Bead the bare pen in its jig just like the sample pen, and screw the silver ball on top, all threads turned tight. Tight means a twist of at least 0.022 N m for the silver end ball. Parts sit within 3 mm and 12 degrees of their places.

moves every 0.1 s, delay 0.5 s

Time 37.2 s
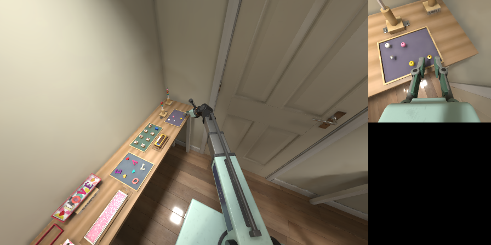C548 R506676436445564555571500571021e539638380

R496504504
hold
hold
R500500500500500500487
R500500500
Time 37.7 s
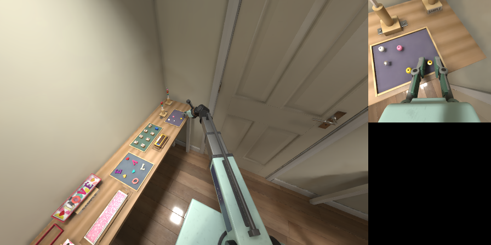C548 R502681440445564555571500571021e535642384

hold
hold
hold
hold
R500500500500500500496
hold
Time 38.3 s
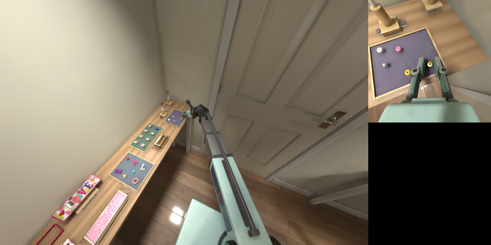C548 R502682440445564555571500571014e535643385

hold
R500496500
R499489500
R494474498
R488460497
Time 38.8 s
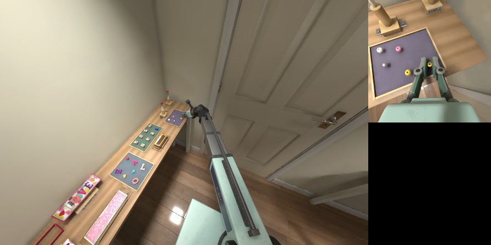C548 R502682440445564555571500571011e535643385

R477449493
R466444491
R457445489
R450447489
R447450490
R444453493
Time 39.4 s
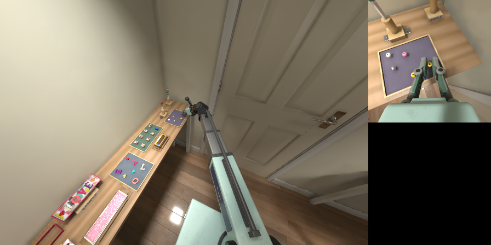C548 R498671440446564555571500571011e532633384

R445459497
R448467502
R457477507
R467487511
R478494510
